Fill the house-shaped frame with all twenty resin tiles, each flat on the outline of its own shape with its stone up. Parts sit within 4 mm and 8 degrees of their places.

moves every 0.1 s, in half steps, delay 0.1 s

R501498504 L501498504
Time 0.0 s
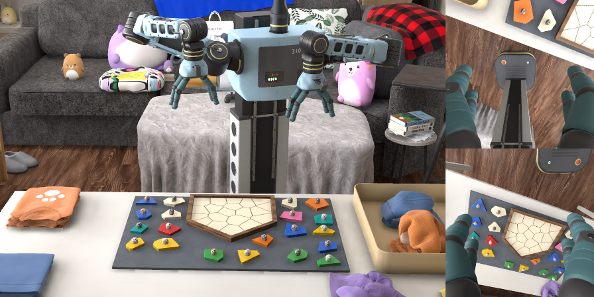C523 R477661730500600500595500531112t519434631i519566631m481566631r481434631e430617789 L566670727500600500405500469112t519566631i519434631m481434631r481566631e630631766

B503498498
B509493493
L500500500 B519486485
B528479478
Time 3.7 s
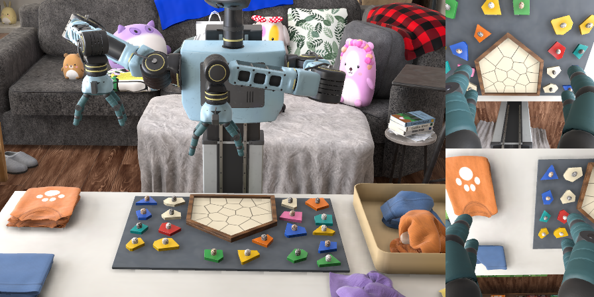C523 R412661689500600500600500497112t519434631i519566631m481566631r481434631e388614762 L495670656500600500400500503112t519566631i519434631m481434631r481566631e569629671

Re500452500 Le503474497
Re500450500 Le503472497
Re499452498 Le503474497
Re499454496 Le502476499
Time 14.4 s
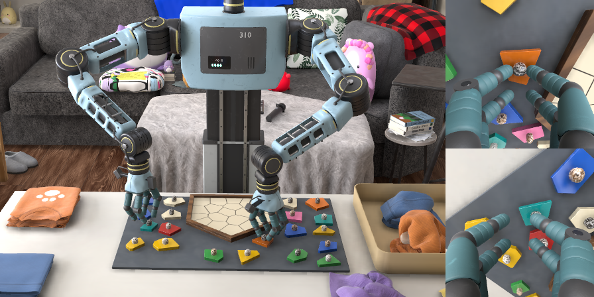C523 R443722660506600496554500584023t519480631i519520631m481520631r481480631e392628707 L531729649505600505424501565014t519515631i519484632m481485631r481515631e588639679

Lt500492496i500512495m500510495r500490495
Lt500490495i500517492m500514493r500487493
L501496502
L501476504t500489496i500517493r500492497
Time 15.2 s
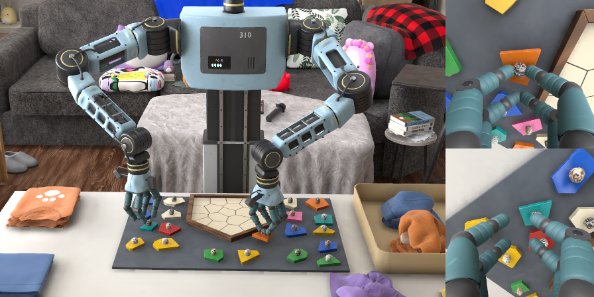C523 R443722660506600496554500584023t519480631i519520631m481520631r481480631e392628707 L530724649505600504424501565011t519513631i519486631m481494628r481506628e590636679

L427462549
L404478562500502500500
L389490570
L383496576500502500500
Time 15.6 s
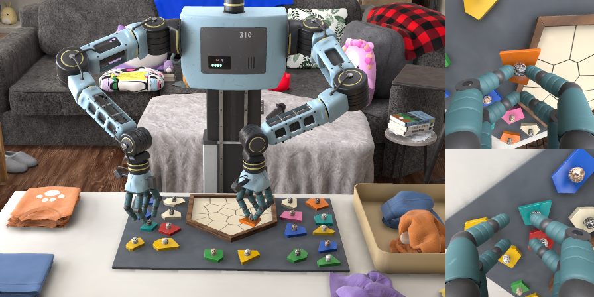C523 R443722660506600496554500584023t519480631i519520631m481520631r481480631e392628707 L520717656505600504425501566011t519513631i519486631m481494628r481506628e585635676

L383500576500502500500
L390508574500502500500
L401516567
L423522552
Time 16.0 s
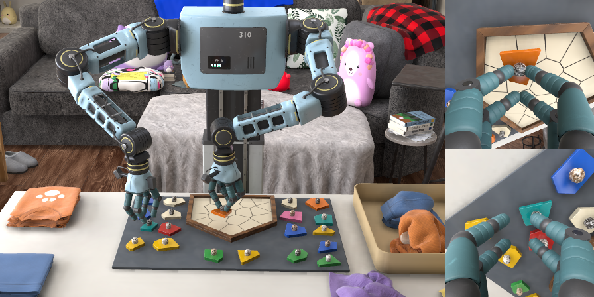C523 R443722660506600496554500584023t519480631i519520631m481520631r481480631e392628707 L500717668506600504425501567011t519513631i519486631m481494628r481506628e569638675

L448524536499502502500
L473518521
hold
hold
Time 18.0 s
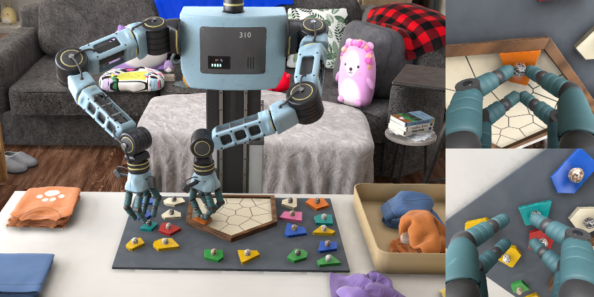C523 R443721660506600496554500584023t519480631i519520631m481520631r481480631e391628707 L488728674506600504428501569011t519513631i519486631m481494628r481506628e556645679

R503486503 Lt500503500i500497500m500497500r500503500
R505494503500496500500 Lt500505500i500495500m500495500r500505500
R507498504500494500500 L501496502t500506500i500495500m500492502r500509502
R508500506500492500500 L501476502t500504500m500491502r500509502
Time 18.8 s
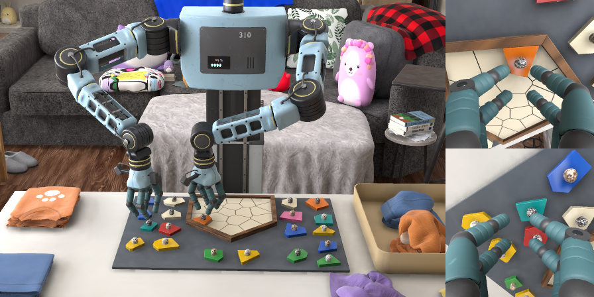C523 R445719661506600496549500587023t519480631i519520631m481520631r481480631e391627707 L488721674505600504428501569024t519520631i519480631m481482630r481518630e557642677

R510498507500490500500 L559486468
R510498507500490500500 L584494452
R510498507500490500500 L603498440502502499500
R510498507500490500500 L623500428
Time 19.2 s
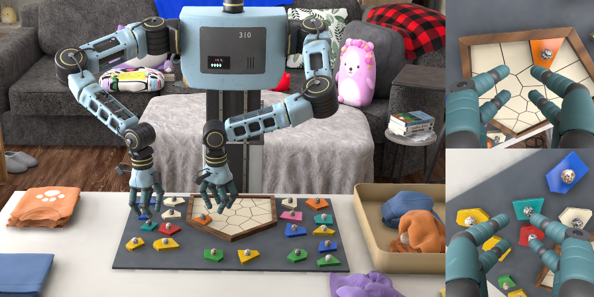C523 R446719662506600497544500590023t519480631i519520631m481520631r481480631e391627707 L498719668505600504428501569024t519520631i519480631m481480631r481520631e566639675

R510498507500490500500 L635500421
R510500507498490501500e504496493 L640500417500502500500
R510500507498490501500 L642500416
R510498507500488500500 L644498414500502500500
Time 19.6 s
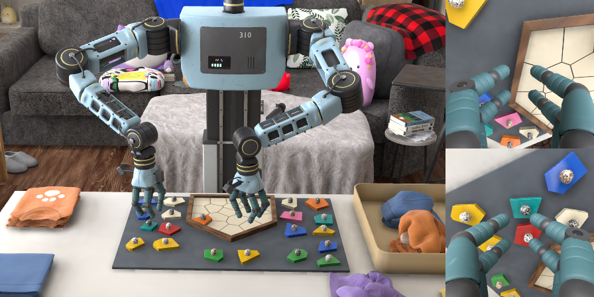C523 R448719663506600497538500592023t519480631i519520631m481520631r481480631e392627706 L521719654505600505429500570024t519520631i519480631m481480631r481520631e583636676

R509498510500488500500 L644498416
R509498508500490500500 L644498416
R509500508500492500500 L642498416
R508500506500492500500 L635498419500502500500
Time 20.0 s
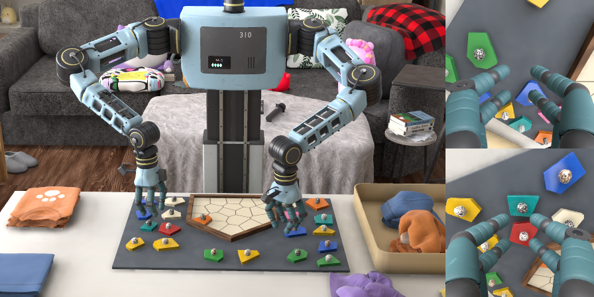C523 R449719664507600497532500595023t519480631i519520631m481520631r481480631e392627705 L545719640505600505429500571024t519520631i519480631m481480631r481520631e596632680

R506500507500492500500 L624500426
R504498505 L607502437
R504500505500496500500 L587504449
R503510503 L561510465
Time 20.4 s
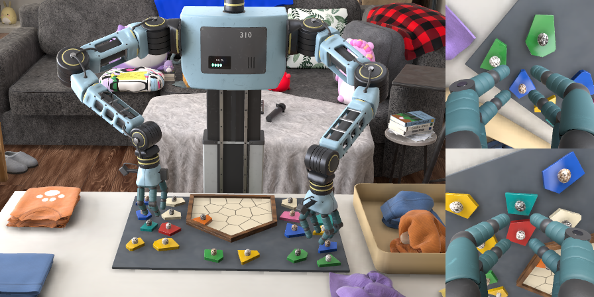C523 R450719664507600498529500596023t519480631i519520631m481520631r481480631e392627705 L565719627504600506430499571024t519520631i519480631m481480631r481520631e601631682

R501520504500498500500 L539518478
R501520502 L520516490
hold
L502502501
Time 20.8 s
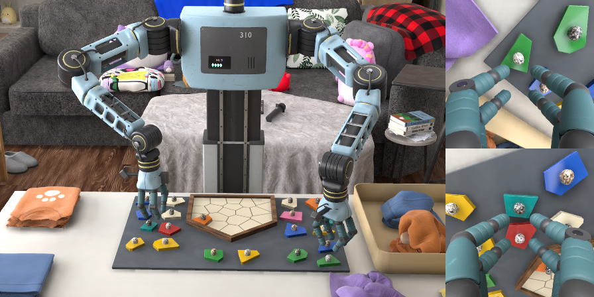C523 R450722665507600498528500596023t519480631i519520631m481520631r481480631e393628704 L572722623504600506430499571024t519520631i519480631m481480631r481520631e600633682

hold
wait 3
R499498502
hold
hold
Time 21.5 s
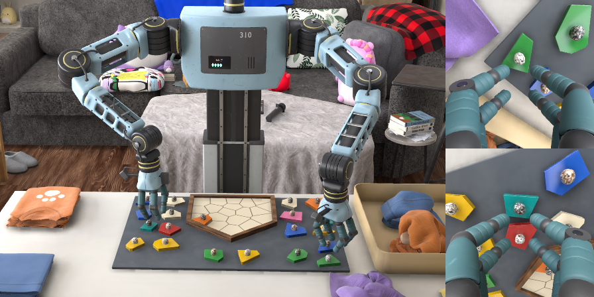C523 R450722665507600498528500596023t519480631i519520631m481520631r481480631e393628704 L572722623505600505430500571024t519520631i519480631m481480631r481520631e600633682

hold
R501514502
R501526502
R501534502
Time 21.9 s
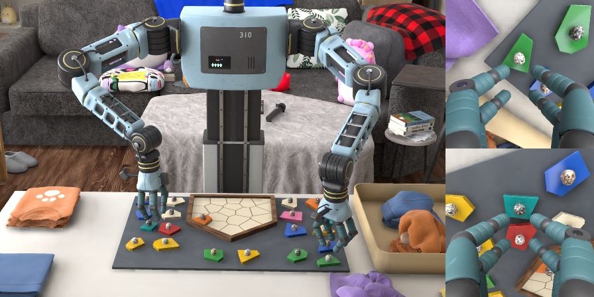C523 R450723665507600498528500596023t519480631i519520631m481520631r481480631e393628704 L572722623505600505430500571024t519520631i519480631m481480631r481520631e600633682

R501534502
R501526502
R501518502
hold
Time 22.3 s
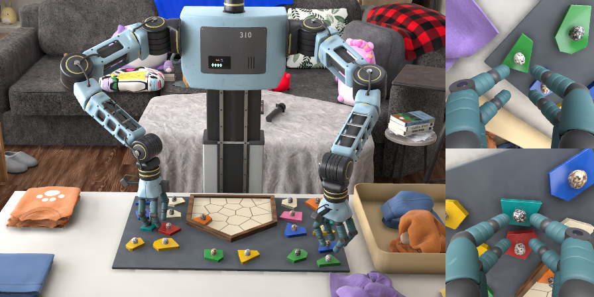C523 R450729665507600498527500596023t519480631i519520631m481520631r481480631e395631703 L572722623505600505430500571024t519520631i519480631m481480631r481520631e600633682

hold
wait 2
R501500502t500504500i500495500m500495500r500505500
hold
R501502502t500504500i500495500m500495500r500505500
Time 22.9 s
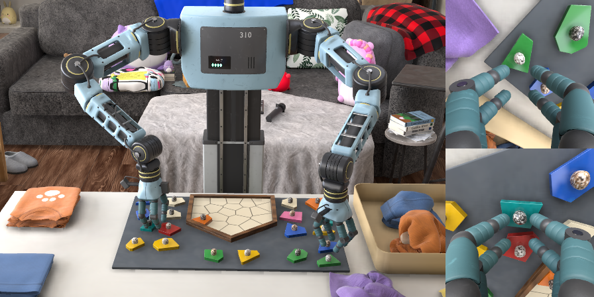C523 R450729665507600498528500596022t519481631i519519631m481519631r481481631e395631703 L572722623505600505430500571024t519520631i519480631m481480631r481520631e600633682

Rt500504500i500495500m500495500r500505500
Rt500504500i500495500m500495500r500505500
Rt500501500i500498499m500498499r500502499
Rt500505498i500492497m500493497r500507497
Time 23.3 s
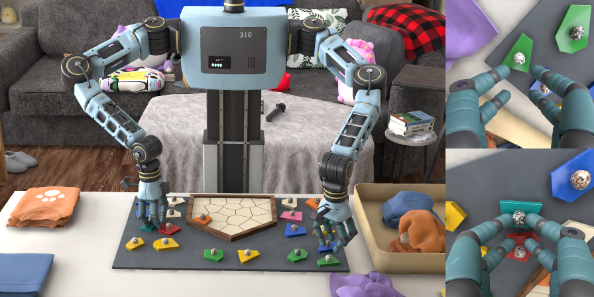C523 R450730665507600498528500596013t519485631i519515631m481513631r481487631e395632703 L572722623505600505430500571024t519520631i519480631m481480631r481520631e600633682

R501496502t500509496i500486494m500488494r500512494
R501478502t500510496i500484493m500487494r500513494
R501454504t500510496i500483493m500490496r500510496
R509438508500504500500
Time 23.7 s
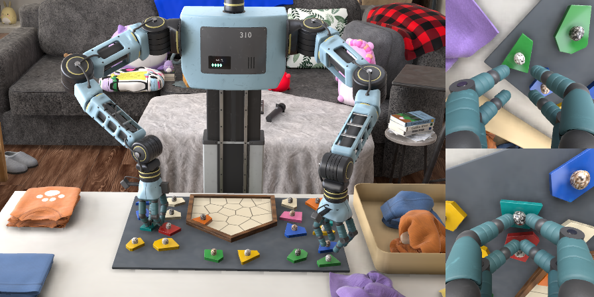C523 R450729665507600498527500596011t519486630i519514631m481506628r481494628e395631703 L572722623505600505430500571024t519520631i519480631m481480631r481520631e600633682

R519436513500510500500
R540446524500524500500
R563462536500536500500e513500481
R587480549500552500500e530514466
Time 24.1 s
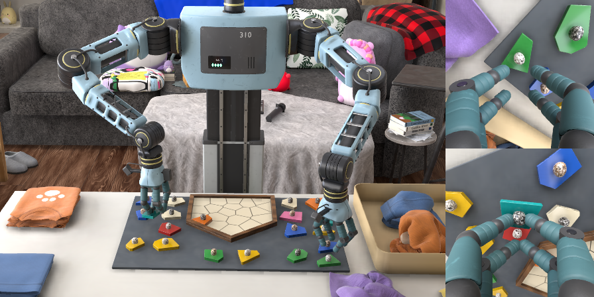C523 R453719666507600497533500594011t519486630i519513631m481506628r481494628e393628705 L572722623505600505430500571024t519520631i519480631m481480631r481520631e600633682

R605490561502562499500
R616496568502570499500
R620498573502574499500
R620500575499576498500
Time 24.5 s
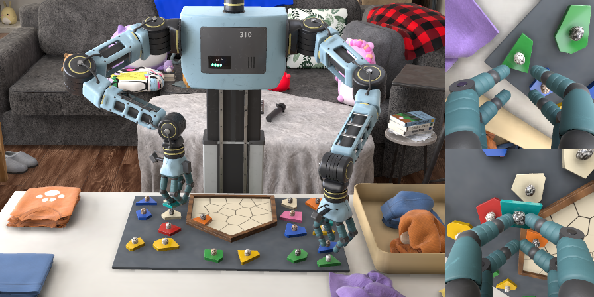C523 R469716675505600496562500579011t519486630i519513631m481506628r481494628e399632698 L572722623505600505430500571024t519520631i519480631m481480631r481520631e599633682

R621500577499576498500
R621500577499576498500
R616500574499574498500
R603508568499566498500e601566489
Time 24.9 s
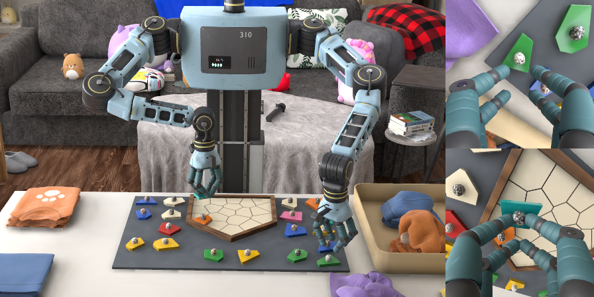C523 R489717687503600494589500545010t519486630i519513631m481506628r481494628e414644692 L572722623505600505430500571024t519520631i519480631m481480631r481520631e599633682

R586516558499556498500e589556499
R561522545499542498500
R541524532499528498500
R520518519
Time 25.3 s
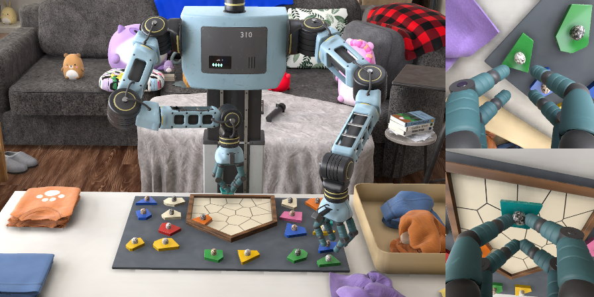C523 R505719697500600493599500512010t519486630i519513631m481506628r481494628e430654691 L572722623505600505430500571024t519520631i519480631m481480631r481520631e599633682

R507510508
hold
hold
hold
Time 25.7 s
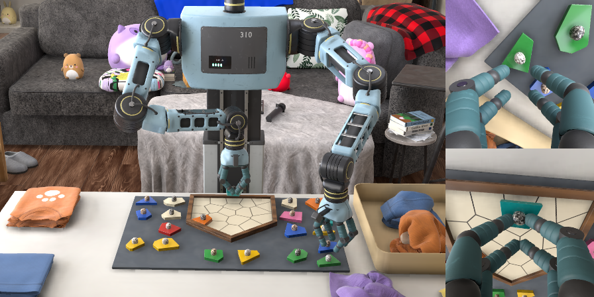C523 R508721699501600493600500506010t519486630i519513631m481506628r481494628e433656692 L572722623505600505430500571024t519520631i519480631m481480631r481520631e599633682

hold
hold
hold
R497500503
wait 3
R500512500502498499500 L496512501
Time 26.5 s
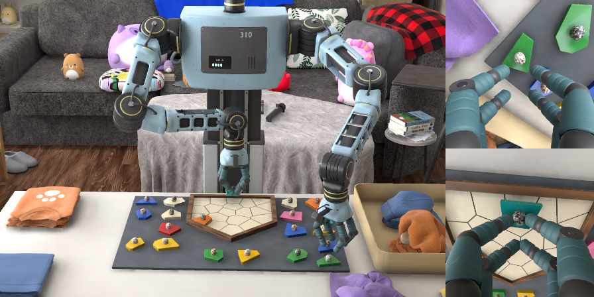C523 R508721700501600493600500506010t519486630i519513631m481506628r481494628e433656692 L572722623505600505430500571024t519520631i519480631m481480631r481520631e599633682

R500524500501496498500 L496526499
R500532500 L496534499
R499530502 L496532499
R499524504500498500500 L496524501
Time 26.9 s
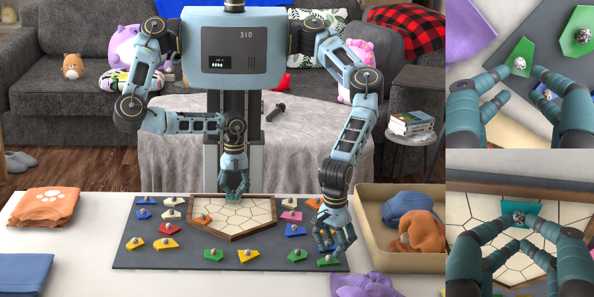C523 R508725699502600494600499507010t519486630i519513631m481506628r481494628e432657692 L572726622505600505430499571024t519520631i519480631m481480631r481520631e597635682

R500514506 L499516502
hold
R501502502
hold
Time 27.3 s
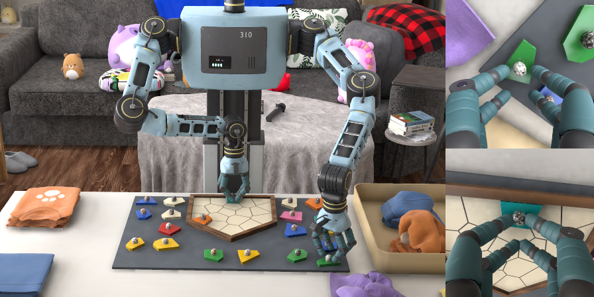C523 R508728700502600494600499508010t519486630i519513631m481506628r481494628e433658693 L572729622505600505430500571024t519520631i519480631m481480631r481520631e595637681

hold
R499500502
hold
hold
hold
L497498503
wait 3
Rt500508497i500488495m500494497r500506497 Lt500496501i500506500m500504501r500495500
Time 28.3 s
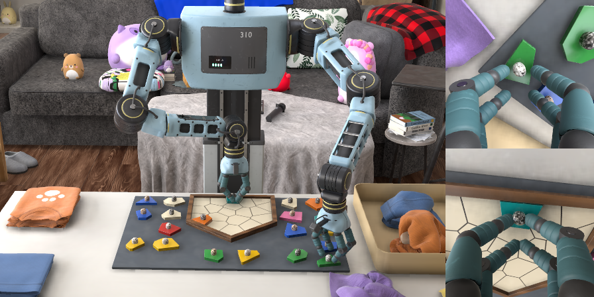C523 R508728700502600494600499508010t519486630i519513631m481506628r481494628e433658693 L571729622505600505430500571024t519520631i519480631m481480631r481520631e595637681

Rt500503499i500496499m500498499r500502499 L499500502
Rt500499500i500501500m500501500r500499500 Lt500495500i500506500m500504500r500495500
Rt500497500i500503500m500503500r500497500 Lt500494500i500505500m500505500r500495500
Rt500495500i500505500m500505500r500495500 Lt500497499i500503499m500503499r500498499
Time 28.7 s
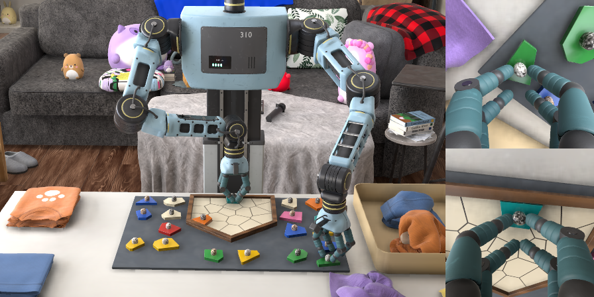C523 R508728700502600494600499508013t519485631i519515631m481507629r481493629e433658693 L571730622505600505430500571014t519516631i519486631m481484631r481515631e595637681

R499496502t500494500i500506500m500509501r500491501 Lt500494498i500508497m500508497r500492497
R499478502t500493500i500506500m500510502r500490502 Lt500491496i500514494m500513495r500488495
R498458501t500497500i500503500m500508502r500492502 L499494502t500490496i500517493m500514494r500486494
R498450499t500501500 L499476502t500490496i500516493
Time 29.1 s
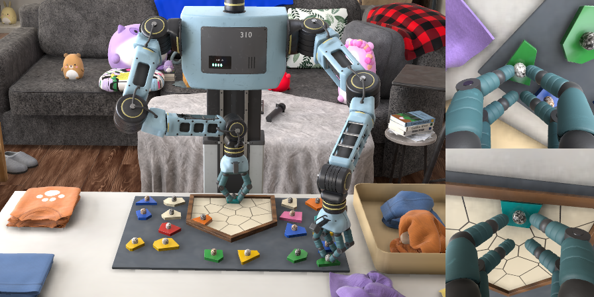C523 R508726700502600494600499508026t519478631i519520631m481516630r481484630e433658693 L571730622505600505430500571010t519513631i519487631m481493628r481506628e595637681

R493456498i500499500m500503501r500497501 L499454502t500489496i500517493m500509496r500491496
R490472493500498500500 L496438507500496500500
R484486488500496500500 L494434514500490500500
R477496480498494501500 L487446527500478500500
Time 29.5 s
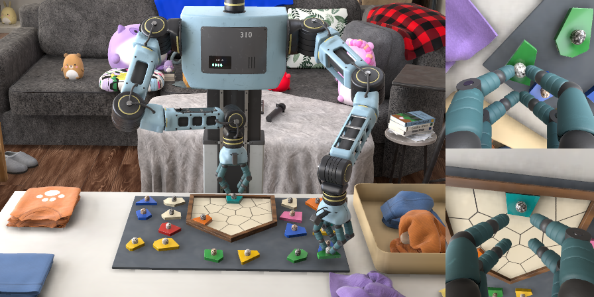C523 R507719699502600494600499509024t519480631i519520631m481519631r481481631e431656691 L571722623505600505429500571009t519513631i519487631m481494628r481506628e598634682

R470500476498492501500 L478460540500466500500
R462500470500490500500 L470478555500452500500
R456500463500488500500 L462488568500440500500e527488515
R452500458500486500500 L453496583502424499500
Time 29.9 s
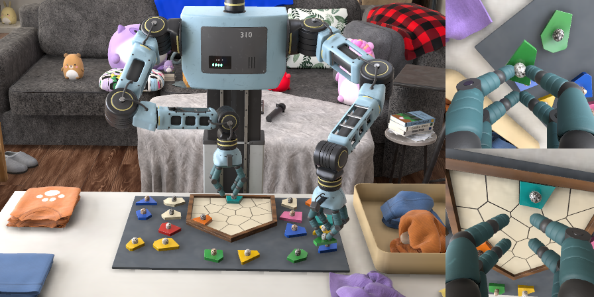C523 R502719694502600494599499514024t519480631i519520631m481519631r481481631e427653691 L568716629504600505416500554009t519513631i519487631m481494628r481506628e604630684

R447500455498486501500 L445498596502412499500
R444498452498486501500 L437500604502400499500
R444498452499486502500 L434500609500394500500
R444498450501486502500 L433500612500390500500
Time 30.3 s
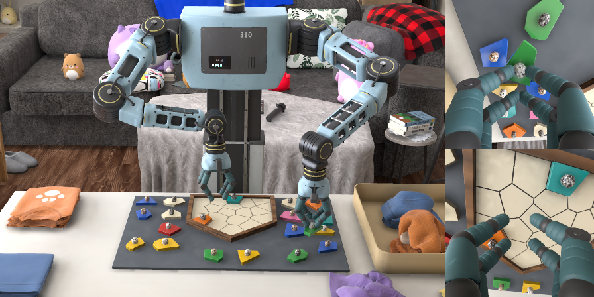C523 R493719686503600493598499522024t519480631i519520631m481520631r481481631e419648692 L558716645501600506400501506009t519513631i519487631m481494628r481506628e609629688

R444500452501486502500 L432498610501388502500
R444500450500484500500 L432500608502388501500
R444500452498484501500 L432498603502388501500e500520508
R444500450498484501500 L436498600502388501500
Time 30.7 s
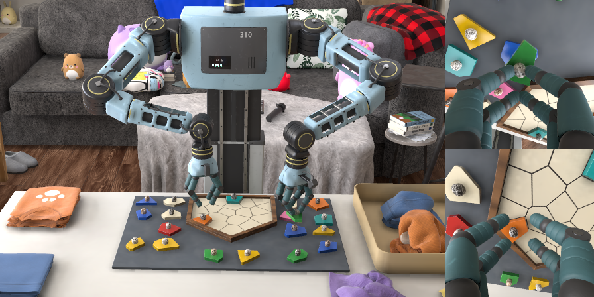C523 R484719678503600494595499531024t519480631i519520631m481520631r481480631e411643693 L547716663497600505417500445009t519513631i519487631m481494628r481506628e612632691

R444500452498486501500 L437498598501388502500
R444498452500486500500e473470508 L441500597500388500500
R444498452500486500500 L443500596500388500500
R447498455501486502500 L446500593502392501500
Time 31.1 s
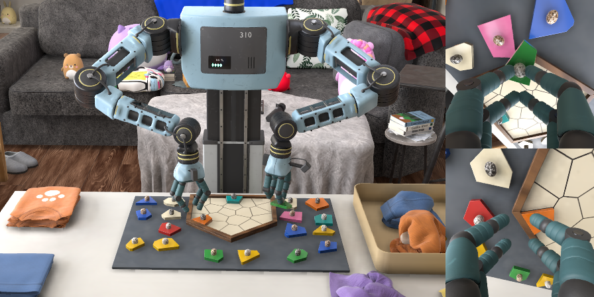C523 R475719669503600494592500539024t519480631i519520631m481520631r481480631e405639695 L536716679494600502467500406009t519513631i519487631m481494628r481506628e611637693

R452498458499488502500 L453498587501398502500
R458498462498488501500 L459498579501408502500
R463500467498490501500 L466500568500420500500
R469502474500492500500 L473508558502434501500e474542512
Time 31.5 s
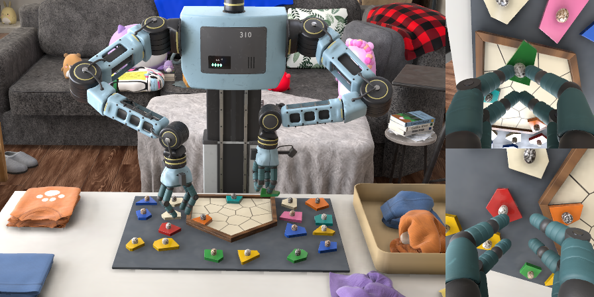C523 R467719662503600494589500546024t519480631i519520631m481520631r481480631e402635697 L528716693493600498524500403009t519513631i519487631m481494628r481506628e608646695

R477504480500494500500 L478516546502448501500e478534509
R483512486 L487524533500462500500
R490518493498496501500 L492526523500476500500
R495516497 L498520513500486500500
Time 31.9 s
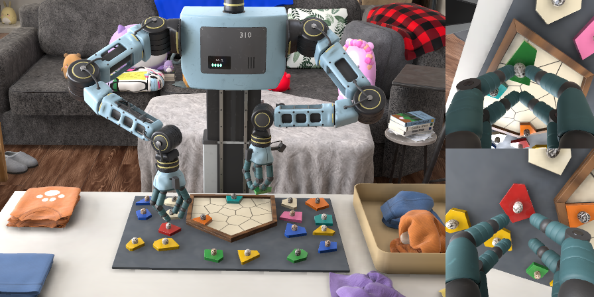C523 R463721658503600494587500549024t519480631i519520631m481520631r481480631e401634698 L525719700494600497551500414009t519513631i519487631m481494628r481506628e604652697

hold
hold
Lt500490496i500518492
hold
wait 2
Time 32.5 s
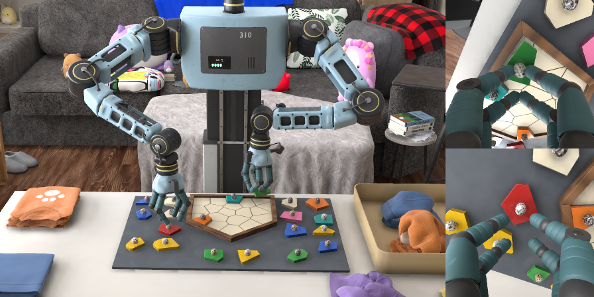C523 R462722658503600494587500550024t519480631i519520631m481520631r481480631e401635698 L525721701494600497555501416009t519513631i519487631m481494628r481506628e603654698

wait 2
R503498503
L502500499
hold
R501500502
L501500502
hold
R501506502 L499506502500498500500
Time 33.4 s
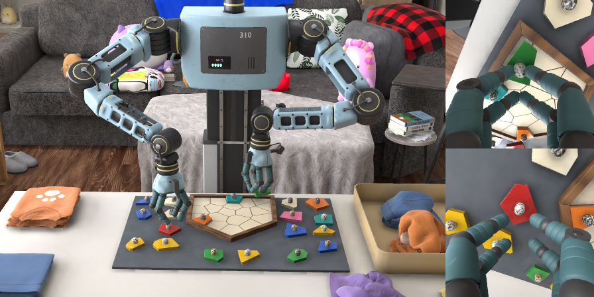C523 R462722658503600494587500549024t519480631i519520631m481520631r481480631e401635698 L525721701494600497555501416009t519513631i519487631m481494628r481506628e603654698

R500520500 L498520501500496500500
R500530500502500499500 L498530501
R501534502 L500534500
R501528502 L502528501
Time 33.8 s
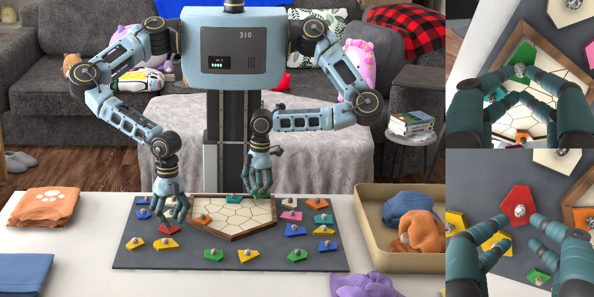C523 R462725658503600494587500550024t519480631i519520631m481520631r481480631e402636697 L524724701494600497556501417009t519513631i519487631m481494628r481506628e603655698

R501520502 L503520503
R501512502 L504510505
L504504505
hold
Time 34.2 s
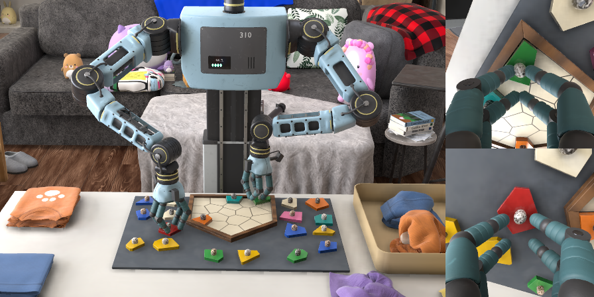C523 R462729658504600495587500549024t519480631i519520631m481520631r481480631e403638697 L525728701494600497556501417009t519513631i519487631m481494628r481506628e602656699

hold
hold
R501500502t500509500i500495500m500495500r500505500 Lt500495498i500509496m500504498r500496498
R501502502 Lt501500500i500499500m500499500r500499500
Rt500504500m500495500r500505500 Lt500502500i500498500m500498500r500502500
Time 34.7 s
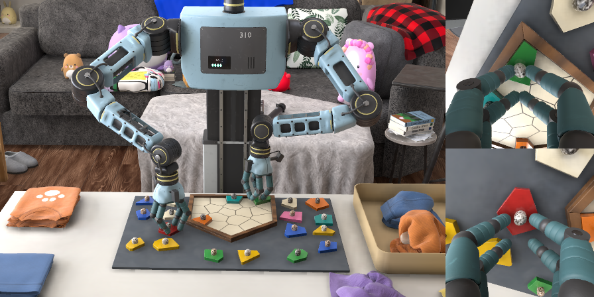C523 R462730658504600494587500549017t519484631i519518631m481518631r481482631e403639697 L525728701494600497556501417010t519514631i519487631m481493628r481506628e603656699

Rt500503500i500495500m500495500r500505500 Lt500504500i500496500m500496500r500504500
Ri500496499m500496499r500504499 Lt500506500i500494500m500493501r500509501
Rt500506497i500491496m500491496r500509496 L501498502t500507500i500493500m500491502r500510502
Rt500510496i500485494m500487494r500513494 L500478500i500495500m500492502r500509502
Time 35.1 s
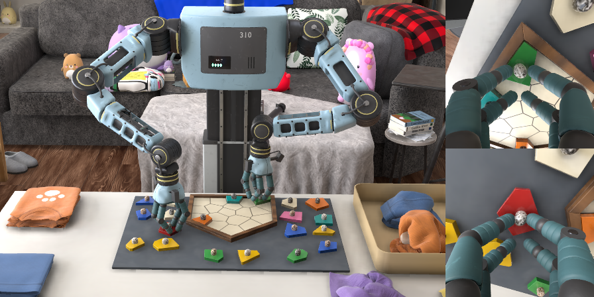C523 R462730658504600495587500549012t519487631i519515631m481512631r481488631e404639697 L525728701494600497556501417020t519519631i519482631m481488629r481511629e603656699

R501496502t500510495i500485493m500488494r500512494 L500458500t500501500i500498500m500494502r500506502
R501476502t500510496i500485494 L503450491t500499500m500496501r500504501
R502454501498502501500 L506454477t500498500i500501500
R507438502500510500500 L514470448
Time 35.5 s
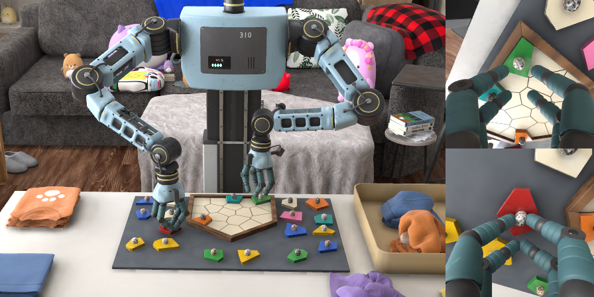C523 R462728658504600494587500549009t519489630i519514630m481506628r481494628e403638697 L525722700494600497556501417025t519521631i519479631m481481631r481519631e604655699

R513434502500520500500 L521486421r500501500e516464483
R526446503500538500500 L530496389
R540462503500556500500 L537498364498502501500
R554480505500578500500e532512474 L543498348
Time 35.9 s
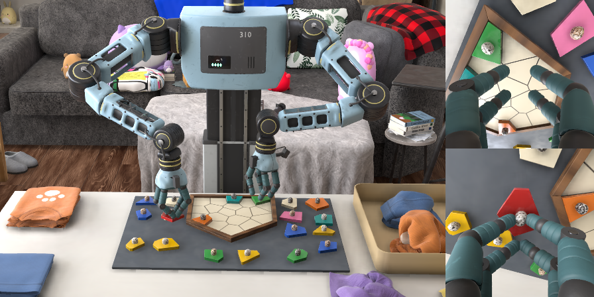C523 R465718658503600493593500536009t519489630i519514630m481506628r481494628e402635697 L529719686494600497556501417024t519520631i519480631m481480631r481520631e606649696

R563490509502592499500e543522471 L543498341498502501500
R568496511500600500500e550528471 L544498339498502501500
R569498515499604498500e553534476 L544498339498502499500
R570500519499606498500e555536480 L543498341498502499500
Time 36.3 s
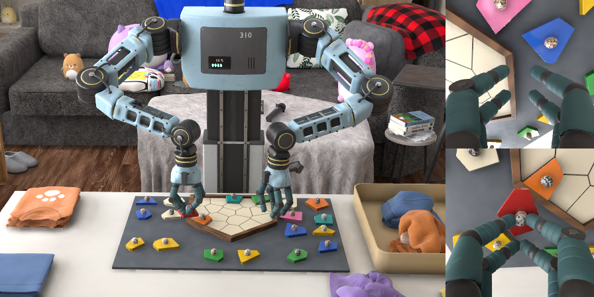C523 R475716659499600494599500485009t519489630i519514630m481506628r481494628e408638693 L536719659494600497555501416024t519520631i519480631m481480631r481520631e607644693

R568500520499604498500 L540498346498502499500
R564508521499596498500 L535500363
R556516519499582498500 L531502385
R542524515499562498500 L522510419
